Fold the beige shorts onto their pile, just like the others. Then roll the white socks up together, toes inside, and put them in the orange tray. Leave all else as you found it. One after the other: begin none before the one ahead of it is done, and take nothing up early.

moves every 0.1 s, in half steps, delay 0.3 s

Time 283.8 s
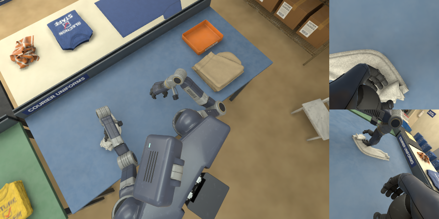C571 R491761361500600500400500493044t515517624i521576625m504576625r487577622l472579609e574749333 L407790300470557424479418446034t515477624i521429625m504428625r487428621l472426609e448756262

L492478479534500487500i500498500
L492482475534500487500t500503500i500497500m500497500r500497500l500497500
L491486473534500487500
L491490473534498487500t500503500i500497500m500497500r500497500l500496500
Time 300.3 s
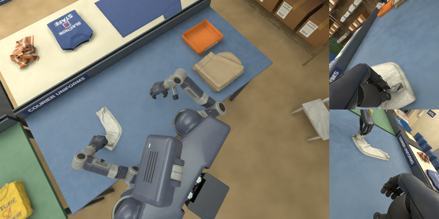C571 R491761361500600500400500493044t515517624i521576625m504576625r487577622l472579609e574749333 L402789291501599510465510407000t515460626i521446627m504449626r487453622l472451609e455771243

L485496458495500503500
L486498460494500501500
L489500465492500502500
L491504468489500504500
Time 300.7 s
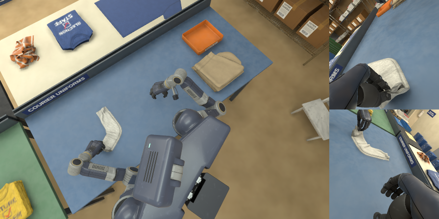C571 R491761361500600500400500493044t515517624i521576625m504576625r487577622l472579609e574749333 L399788283501600508464508407000t515460626i521446627m504449626r487453622l472451609e452771241

L492506470482500506500
L491508473479500508500e491504484
L491510477479500508500e493506483
L494512478477500509500
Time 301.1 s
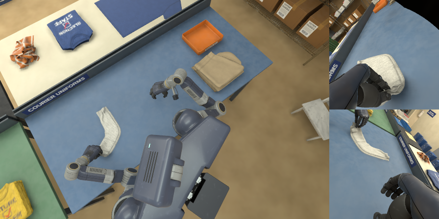C571 R491761361500600500400500493044t515517624i521576625m504576625r487577622l472579609e574749333 L396788275499600502464501407000t515460626i521446627m504449626r487453622l472451609e450771240

L496512481477500509500
L495512484477500509500
L496512486479500508500
L497510488483500507500
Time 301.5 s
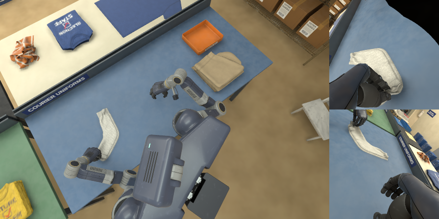C571 R491761361500600500400500493044t515517624i521576625m504576625r487577622l472579609e574749333 L394791269492598483465481408000t515460626i521446627m504449626r487453622l472451609e448772237

L498506492490500506500
L501502497497500502500
hold
hold
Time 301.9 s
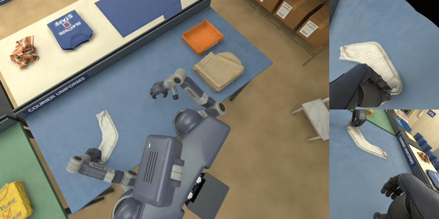C571 R491761361500600500400500493044t515517624i521576625m504576625r487577622l472579609e574749333 L393793266487595471466468412000t515460626i521446627m504449626r487453622l472451609e449773237

hold
L501500497494500501500
L502502499489500504500
L502502503485500506500
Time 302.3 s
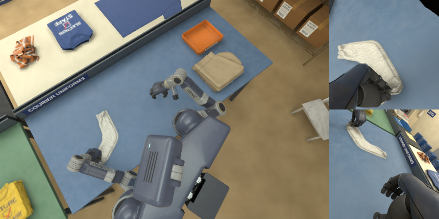C571 R491761361500600500400500493044t515517624i521576625m504576625r487577622l472579609e574749333 L393794266486594469467466412000t515460626i521446627m504449626r487453622l472451609e449773237

L502502503482500506500
L503502505481500507500
L503504505479500508500
L504504507477500509500
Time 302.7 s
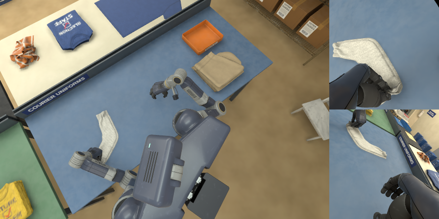C571 R491761361500600500400500493044t515517624i521576625m504576625r487577622l472579609e574749333 L393794266483590460468457416000t515460626i521446627m504449626r487453622l472451609e449772237

L505502509476500510500
L506502510476500510500
L507502512474500511500
L509504516470500513500
